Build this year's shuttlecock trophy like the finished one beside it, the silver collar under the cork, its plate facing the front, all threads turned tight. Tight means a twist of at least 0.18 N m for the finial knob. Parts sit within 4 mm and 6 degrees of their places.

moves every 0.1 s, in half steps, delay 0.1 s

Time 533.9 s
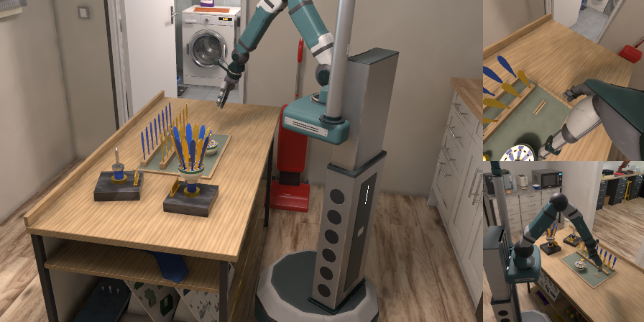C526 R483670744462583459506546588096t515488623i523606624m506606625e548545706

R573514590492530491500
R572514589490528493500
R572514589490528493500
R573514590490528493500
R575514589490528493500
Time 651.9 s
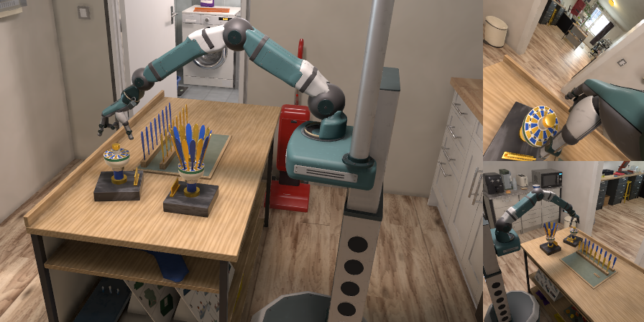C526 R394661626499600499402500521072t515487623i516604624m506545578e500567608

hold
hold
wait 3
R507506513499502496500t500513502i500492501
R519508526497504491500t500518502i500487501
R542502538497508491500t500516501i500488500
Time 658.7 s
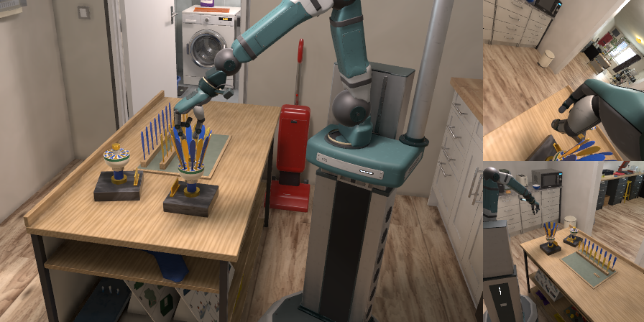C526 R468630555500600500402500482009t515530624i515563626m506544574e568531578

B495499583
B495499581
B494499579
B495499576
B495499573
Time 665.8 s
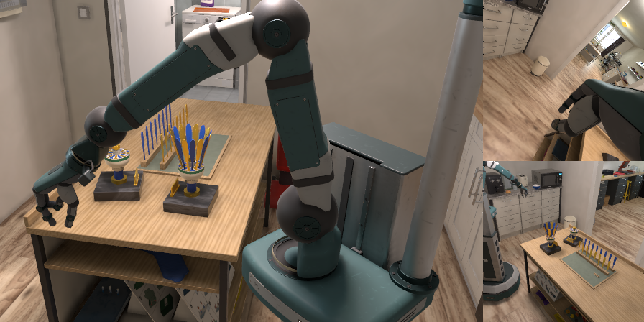C526 R412630446500600500401500514009t515530624i515563626m506544574e514531436

B540500472
R499500501 B544499468
B547499465
B550499463
B553499461
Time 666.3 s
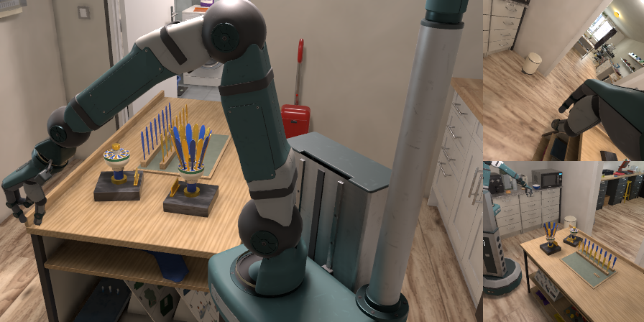C526 R395630448500600500403500525009t515530624i515563626m506544574e496531426

B556498457
B559498454
B561498452
B564497451
R501500501 B566497448
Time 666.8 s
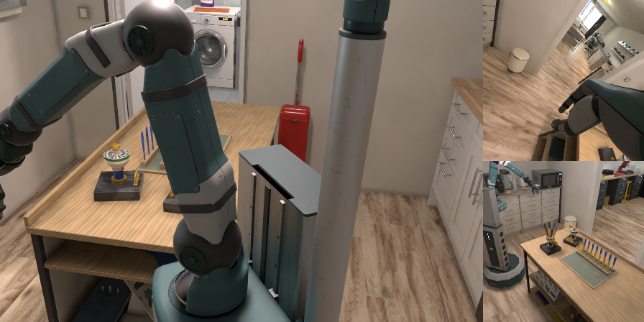C526 R373630454500600500408500540009t515530624i515563626m506544574e469531416

B568497448
B569497447
B571496445
B573496444
B574496444
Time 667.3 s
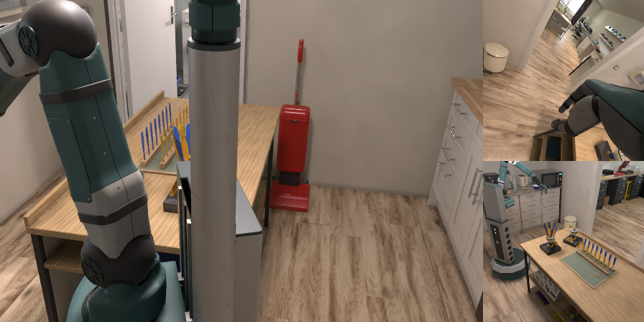C526 R349630467500600500418500558009t515530624i515563626m506544574e436531411

B575496444
B576496442
B576496442
B577495441
B578495441
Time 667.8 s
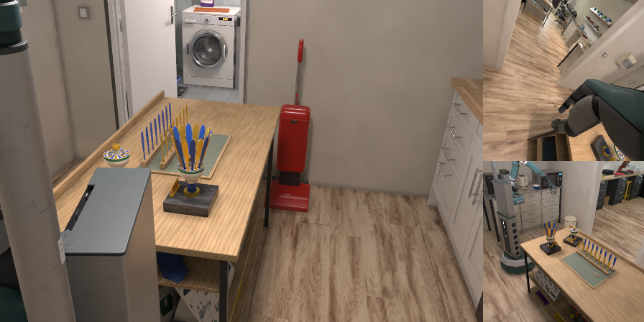C526 R325630486500600500433500574009t515530624i515563626m506544574e398531412

B578495442
B577495443
B576495443
B575496444
B575496445
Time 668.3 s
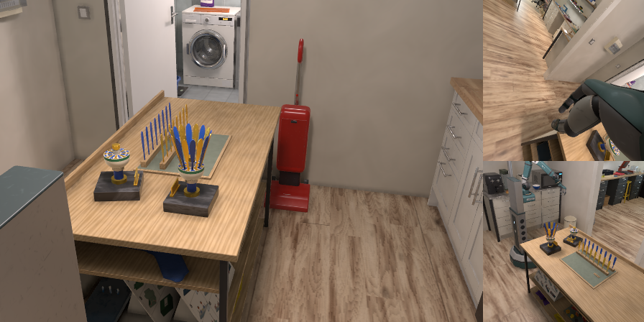C526 R306630510500600500451500587009t515530624i515563626m506544574e360531422

B575496445
B574496445
B571496447
B570496449
B568496451
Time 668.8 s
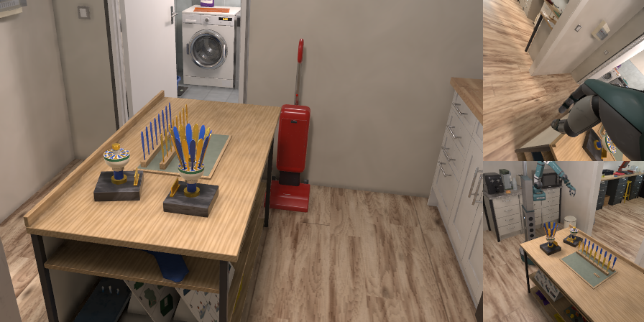C526 R293630537500600500471500596009t515530624i515563626m506544574e327531440

B566497452
B564497454
B562497456
R501500501 B559497457
B556498460
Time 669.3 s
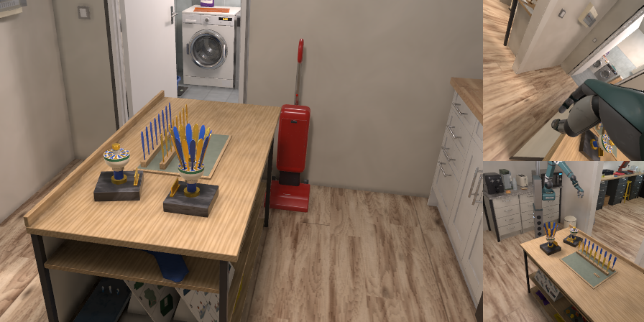C526 R287630563500600500489500599009t515530624i515563626m506544574e302531460

B554498463
B551498465
R500500500 B548498466
B544499469
B541499472
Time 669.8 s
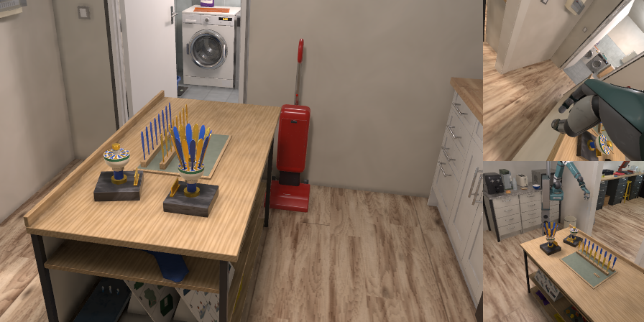C526 R285630584500600500504500600009t515530624i515563626m506544574e284531481

B537499474
B534499476
B530500480
B527500483
R499500499 B523500484
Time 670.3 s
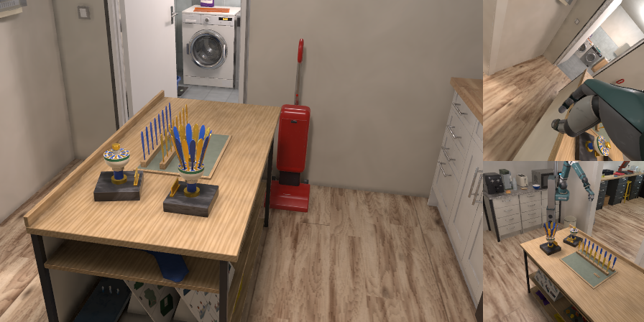C526 R285630599500600500515500599009t515530624i515563626m506544574e274531496

B519500486
B515500489
R501498499 B511500491
B507500493
hold
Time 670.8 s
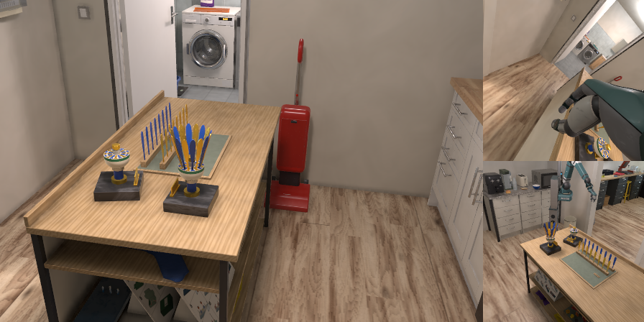C526 R285630606500600500519500598009t515530624i515563626m506544574e269531504

hold
hold
B501500500
B504500498
B509500494
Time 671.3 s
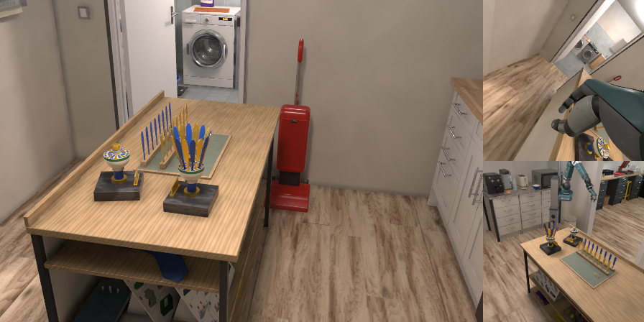C526 R285630607500600500520500598009t515530624i515563626m506544574e269531505

B514500490
B519500487
B523500484
B528500481
B533499477
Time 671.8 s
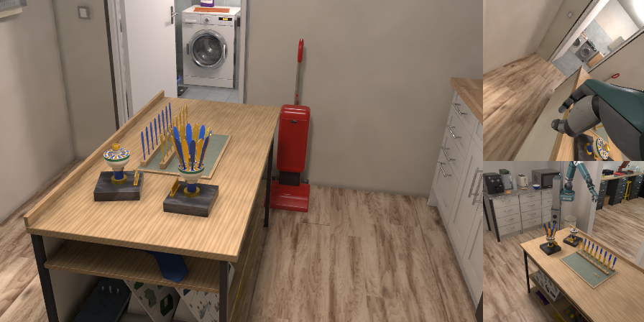C526 R286630613500600500524500597009t515530624i515563626m506544574e266531511

B538499473
B543499471
R501500501 B547499468
B550498463
B554498460
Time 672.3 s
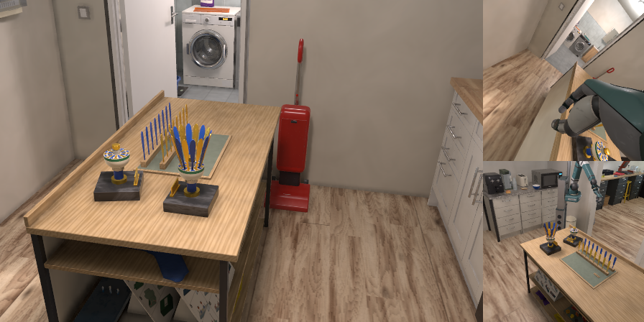C526 R289630628500600500534500594009t515530624i515563626m506544574e258531530

B558498459
B561498456
B563497453
B566497451
B569497451
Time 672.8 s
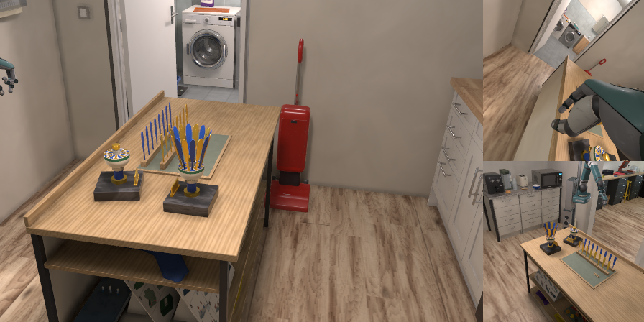C526 R297630650500600500548500588009t515530624i515563626m506544574e250531558

B571497449
B572496447
R503500497 B574496445
B575496446
B576496446
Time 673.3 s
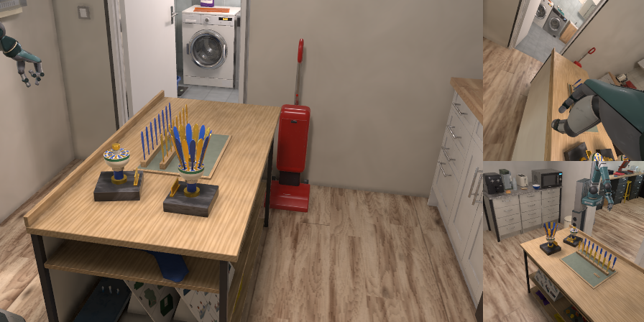C526 R311630675500600500565500576009t515530624i515563626m506544574e247531593

B576496445
B576496445
B576496445
B575496446
B574496447
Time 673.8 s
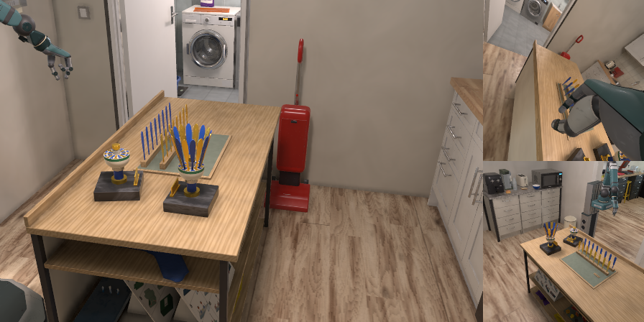C526 R331630698500600500579500561009t515530624i515563626m506544574e252531631

B573496448
R501500499 B572496449
B569496450
B567496452
B564497455
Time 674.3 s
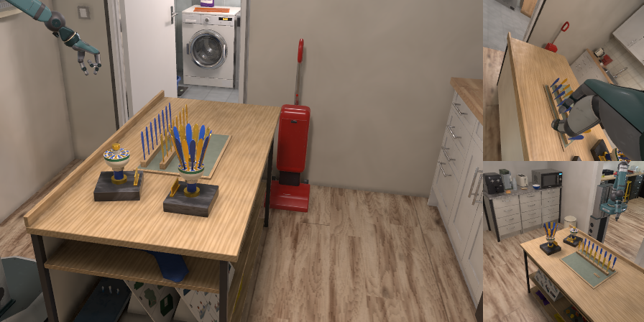C526 R354630716500600500590500545009t515530624i515563626m506544574e263531666

B561497458
R500500500 B558497460
B555497462
B551498466
B547498470
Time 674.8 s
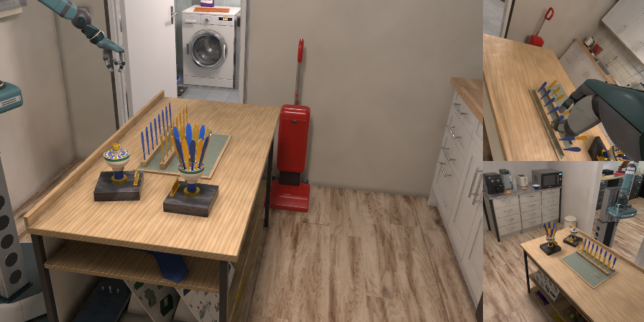C526 R376630726500600500596500529009t515530624i515563626m506544574e278531693

B543499473
B539499475
R500500500 B534499478
B529499481
B524499486
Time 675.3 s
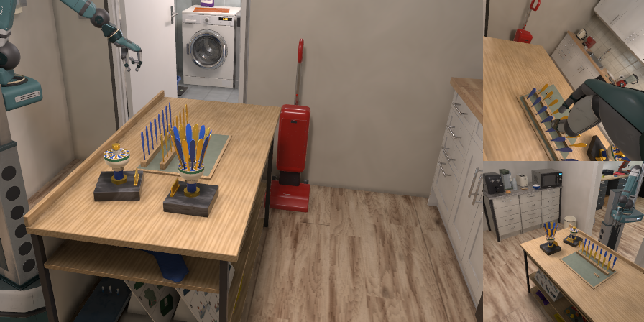C526 R392630732500600500598500518009t515530624i515563626m506544574e291531710

B520500489
B515500492
B510500494
hold
hold
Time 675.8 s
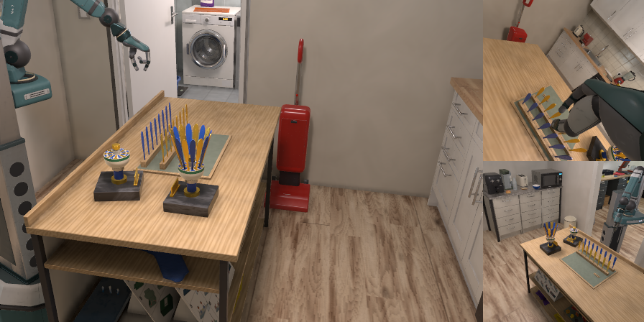C526 R399630735500600500599500514009t515530624i515563626m506544574e297531717

hold
hold
hold
hold
hold
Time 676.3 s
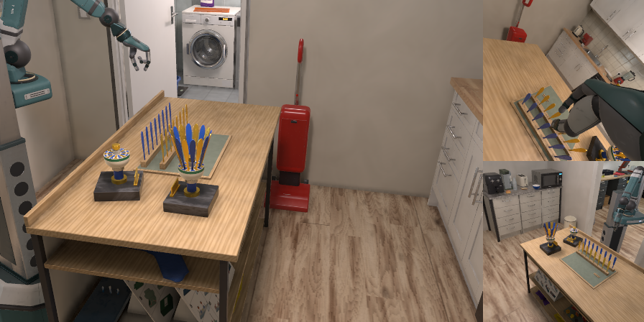C526 R399630735500600500599500514009t515530624i515563626m506544574e297531717

hold
hold
B500500498
B500500488
B500500470
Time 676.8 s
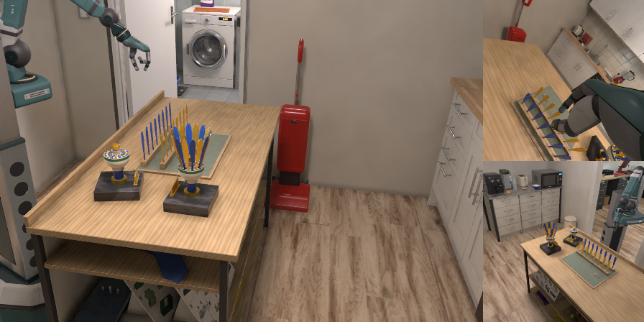C526 R399630734500600500599500513009t515530624i515563626m506544574e297531717

R501500499 B500500452
B500500441
R500500497 B500500436
B500500437
B500500445
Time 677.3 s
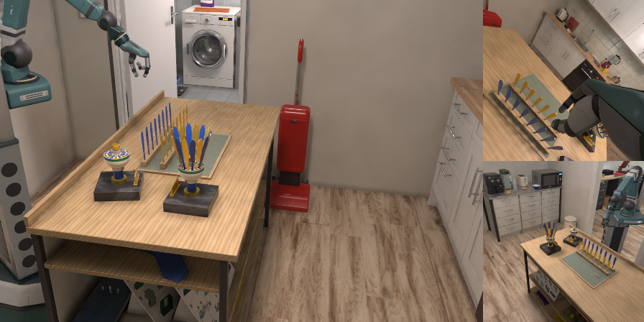C526 R403630708500600500600500494009t515530624i515563626m506544574e299531712

B500500459
R501500501 B499500477
R500500503
hold
hold
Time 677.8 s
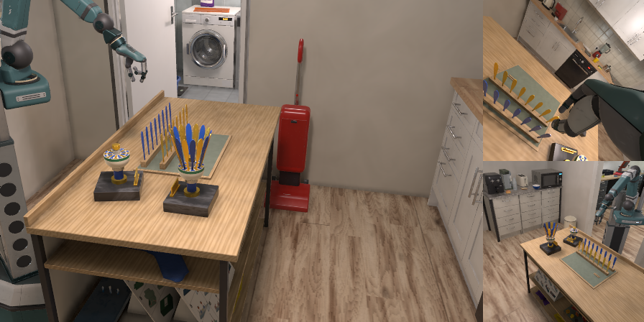C526 R403630694500600500599500483009t515530624i515563626m506544574e300531708

hold
hold
hold
R502504493
R505514485497500500500
R508536476
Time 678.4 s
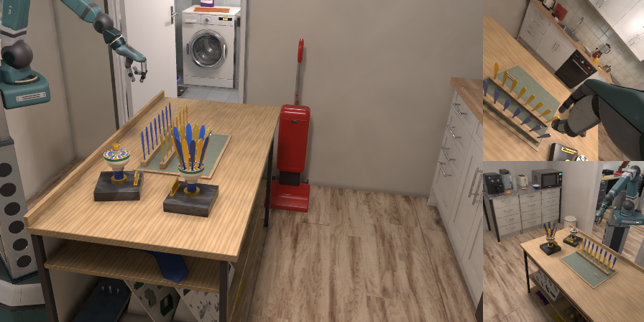C526 R403630694500600500599500483009t515530624i515563626m506544574e300531708

R510558468496502501500
R512576458496502501500
R514584451493500501500
R515586449493500501500
R515586449494502500500
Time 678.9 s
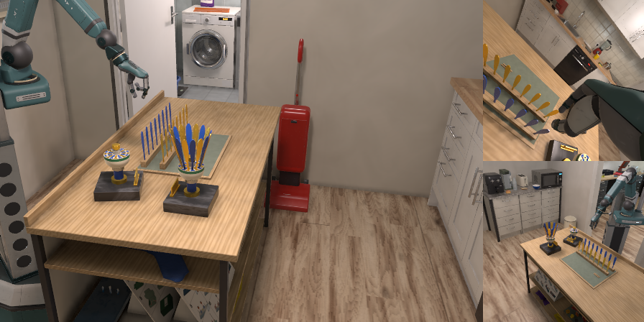C526 R406646685498600496598501483009t515530624i515563626m506544574e313535704

R512582452494502500500
R509576458494500500500
R506564472496500499500
R502552487
R499530496
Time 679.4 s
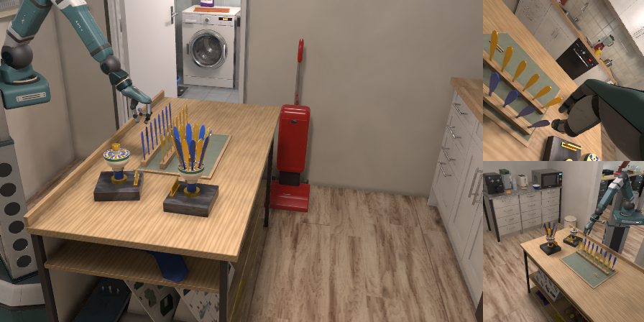C526 R409667674498600491598501482009t515530624i515563626m506544574e329545696

hold
hold
hold
R499514501497498497500
R499528501494494494500t500501500i500499500
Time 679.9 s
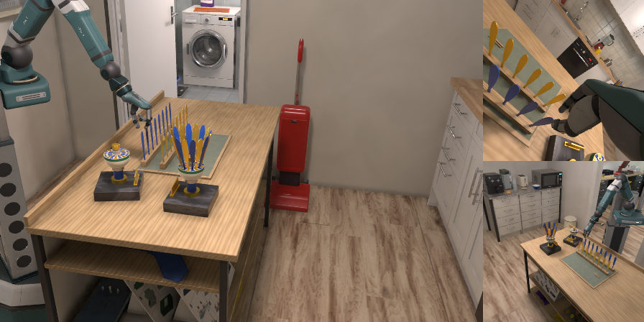C526 R409671673498600491598500482009t515530624i515563626m506544574e331547695

R499528501494496494500
R499522501
R499520501t500505499i500495499m500500499
R500518500t500501500i500499500m501500500
R500512500m500500501
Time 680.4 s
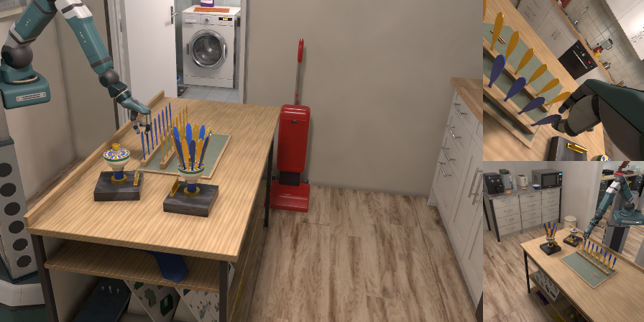C526 R408677673502599488599496484006t515531624i515561625m506544574e335550694

Ri500502500m500500501
hold
Rt500504500i500495500
Ri500496500
Rt500505500i500495500
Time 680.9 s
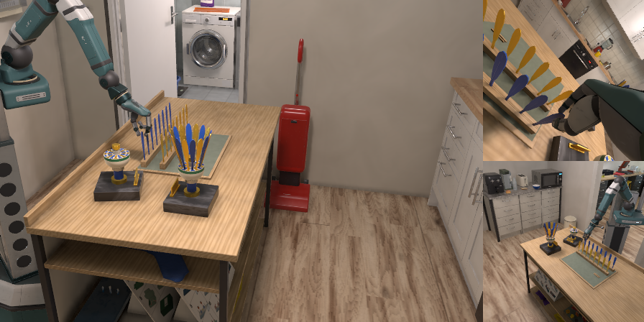C526 R408679673502599488599496484005t515532624i516560625m506544575e336551694

Rt500504500i501495500
Rt500504500i501495500
Rt500504500i501495500
Rt500504500
Rt500502499i500497499m500500499
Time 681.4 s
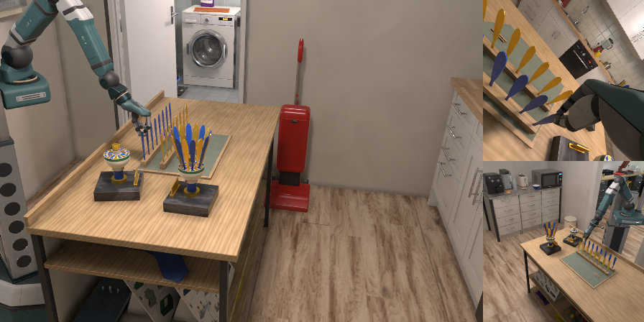C526 R408679673502599488599496484000t515538624i517554626m506544575e336551694

Rt501505498i501493497m500500497
Rt501507497i501492496
Rt500508497i501492497m500500497
R500496500m500500497
R500482500m500500497
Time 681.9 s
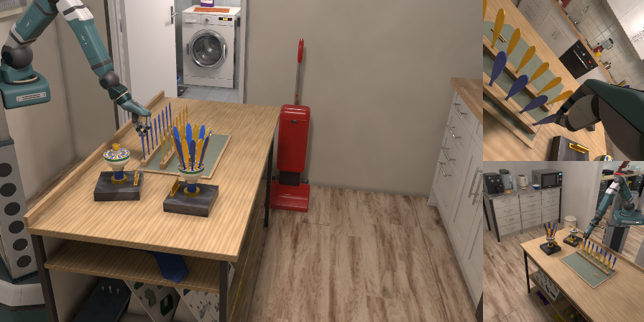C526 R408679673502599488599496484000t515539624i517552625m506544572e336551694

R500464500t501507498m500500497
R500450497
R502444490500502503500m500500497
R505444465501506507500
R511446439501508510500m500500497
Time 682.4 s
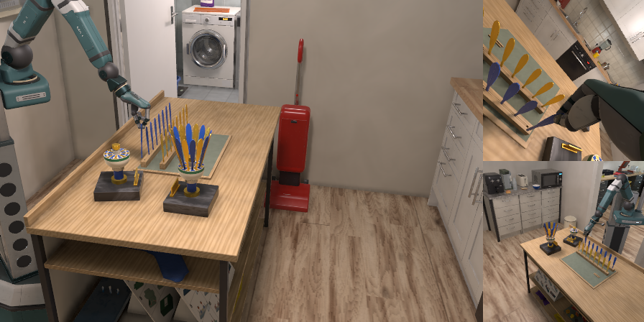C526 R409669673501599488599497484000t515539624i517552625m506544568e330546695

R513444424501510513500
R513440418503510514500m500500497
R513438415503510514500
R511438414503508514500
R513440413503508514500m500501499
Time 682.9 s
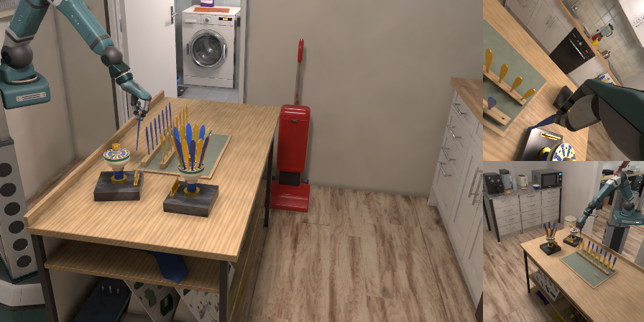C526 R411654654489599491597508475000t515540624i517552625m506544563e326544691

R512444411503508511500
R507450410503506511500
R503458411503506511500
R497476419501504510500
R493496432501502507500
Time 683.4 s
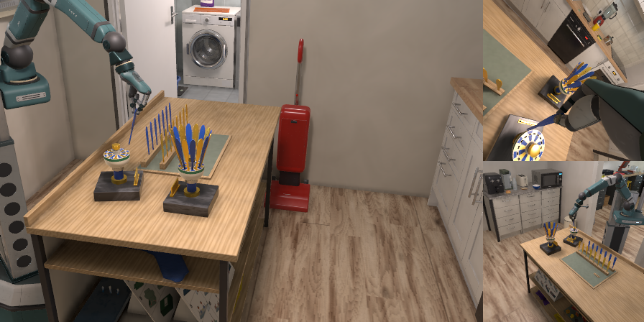C526 R413639631477597494593520469000t515540624i517552625m506545563e328548682

R494516459500502503500
R497526483
R499520496500500500500
hold
hold
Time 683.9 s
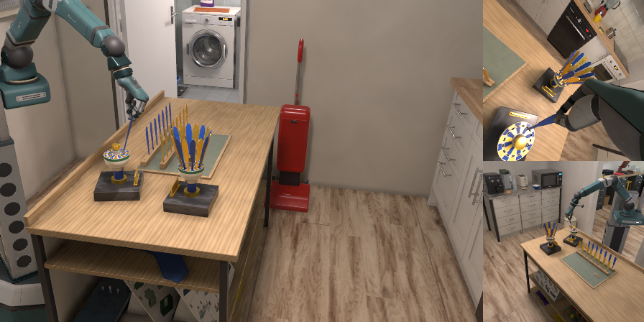C526 R412642622473596495592524468000t515540624i517552625m506545563e331553677

hold
R506508500
R510516499
R509514497
hold
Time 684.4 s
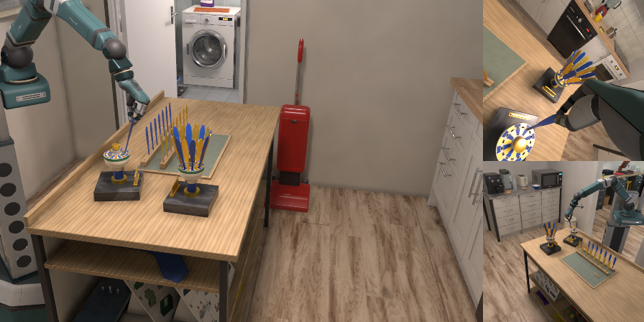C526 R414644621473596495592524468000t515540624i517552625m506545563e332554676

hold
hold
R499506501
R499510501
R497510500
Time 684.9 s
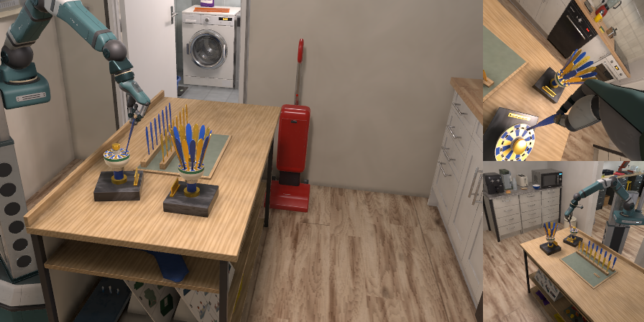C526 R414645621473596495592524468000t515540624i517552625m506545563e332555676

R497508497
R494510494
R492512494
R492512497500502500500
R493512501
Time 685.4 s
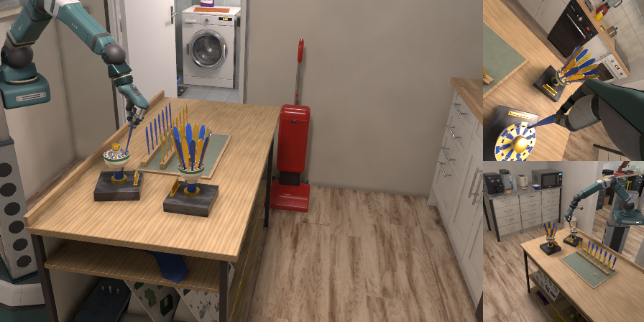C526 R412648620473596495592524467000t515540624i517552625m506545563e332555675

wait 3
Rt501504499i501496499
Rt500501500i500499500
Rt500498500i500502500
Rt500496500i499504500
Rt500493500i499509499m500500502
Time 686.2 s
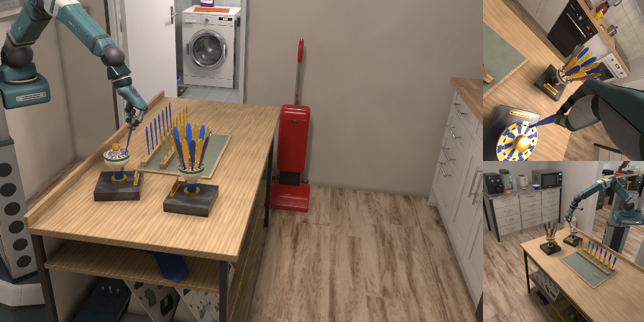C526 R412649621473596495591524467000t515538624i516553626m506545563e332555675

Rt500493500m500497504
Rt500497500m500500505
Rm500500504
R503492500m500500507
R510476499
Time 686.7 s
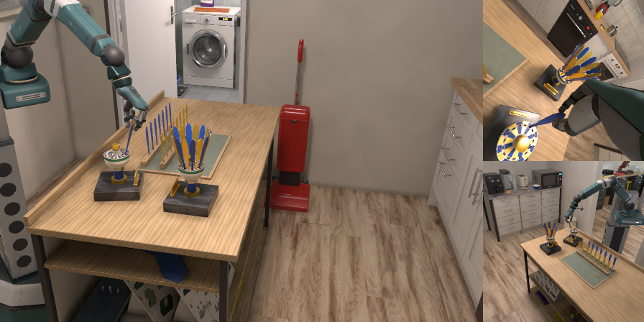C526 R412649621473596495591524467006t515532624i516562625m507544567e332555675

R515468505499498499500t500498500i500501500m500500505
R519474520500496497500
R520494541499496496500
R520520564499496493500
R520538581499494490500
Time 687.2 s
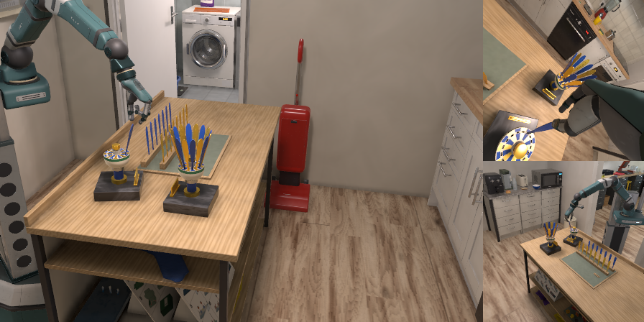C526 R416644625475597494592522469008t515531624i516563625m507543574e332554678

R522542590500494489500
R524540591499494487500
R524540591499492487500
R524542591500492486500
R524544591500492486500
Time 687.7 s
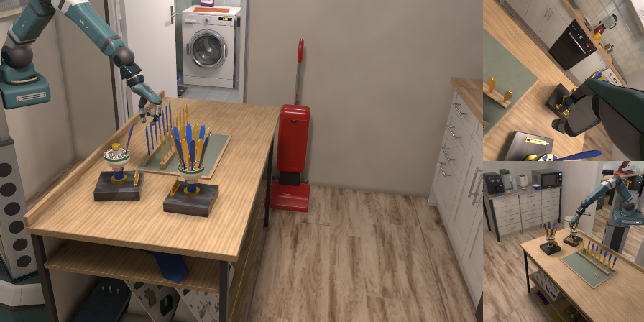C526 R422655647486599492596512474008t515530624i516563625m507544574e334551686

R521544588502492487500
R521540582502492487500
R517538564502494490500
R509542538
R504536516500498497500
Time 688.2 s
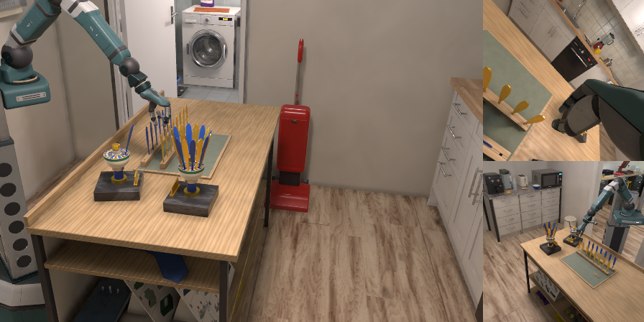C526 R428666668498600492598501481008t515530624i516563625m507544574e338553693

R503520506
R500504503500500500500
hold
hold
R499516501499498496500
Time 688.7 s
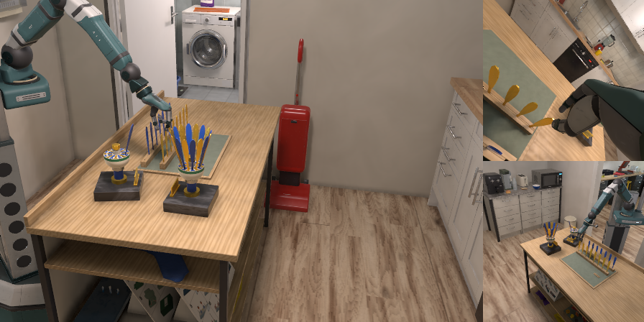C526 R429671670499600492598500482008t515530624i516563625m507544574e341555693

R496528501496498493500i500501500
R496530501t501504499i500497499m500500499
R500522500t501502500i500498500m499500500
R500520500t500503500i500498500
R500518500t501506499i501496499m500500497
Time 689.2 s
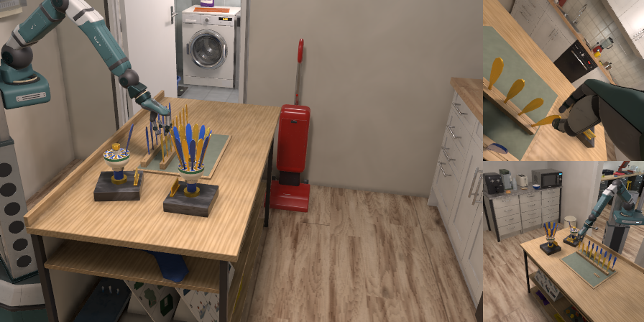C526 R428676670502600490598497483006t515532624i516562625m506544573e343558693

R500510500t500499500i500500501m500500501
R500504500t500501500i500499500m500500501
Rt499497501i499503501
Rt500503500i500498499
Rt500503500i500497500
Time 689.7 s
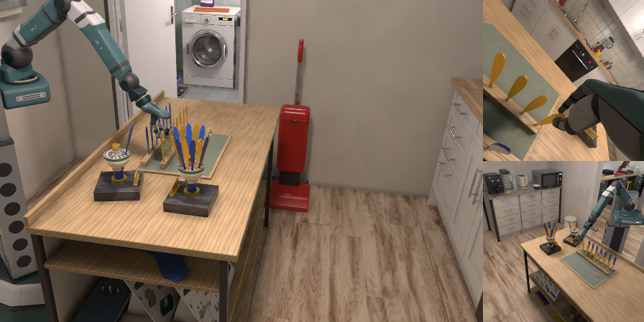C526 R428679670502600490598496483004t515534624i516561625m506543574e344559692

Rt500504500
Rt500503501
Rt499503500i500497500
Rt500504500i500497500
Rt500505500i500496501
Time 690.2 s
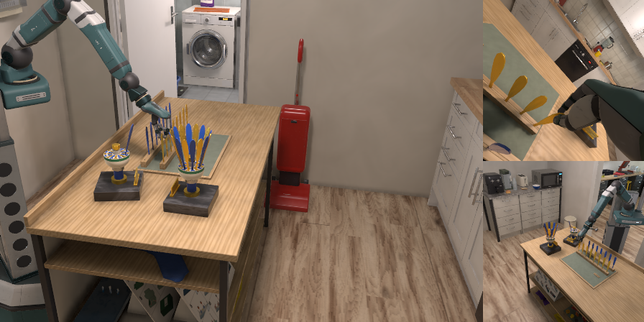C526 R428679670502600490598497483000t515539624i516557625m506543574e344559692

Ri500496500
Rt500501500
Rt500504498i501495498
Rt501509497i502492497m500500497
Rt501509497i501493497
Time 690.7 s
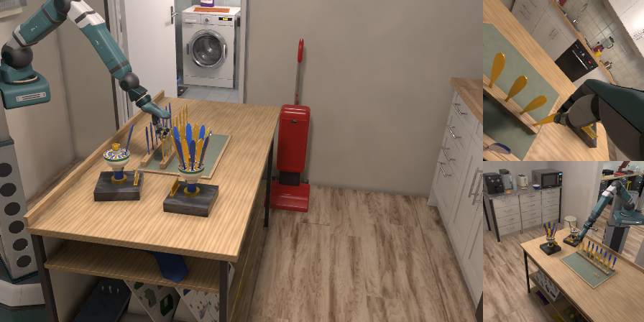C526 R428679670502600490598497483000t515541625i516555626m506543574e344559692

Rt501509497i501492497m500500497
R499490501m500500497
R499474501m500500497
R499458499m500500497
R499446496
